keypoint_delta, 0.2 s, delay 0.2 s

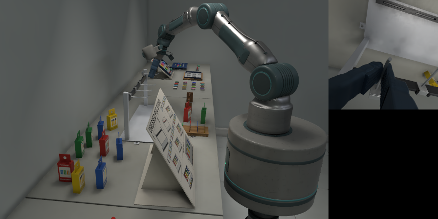R -67 398 1642, -33 94 1, -13 -3 -99, 3. Base. Camera 611, 0 34 94, 100 -1 0

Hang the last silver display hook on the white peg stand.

R499515501500501493501501502 B500500500
